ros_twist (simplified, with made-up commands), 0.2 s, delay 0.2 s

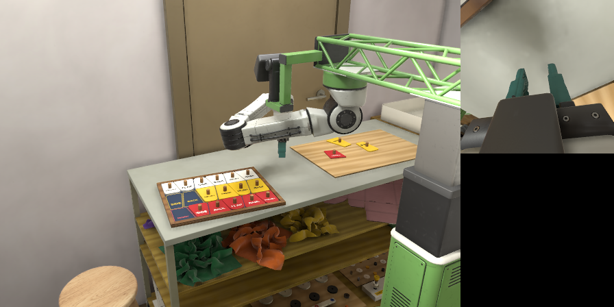R 674 17 78, 0 0 -100, 89 -45 0, 33. Base. Camera -678 875 762, 84 -38 -39, -42 -91 -3

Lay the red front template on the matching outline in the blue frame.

twist: {linear: {x: 0.004, y: -0.234, z: 0.001}, angular: {x: -0.03, y: -0.02, z: -0.33}}
gripper: {position: 0.033}
cmd_vel: {linear: {x: 0.000, y: 0.000}, angular: {z: 0.00}}
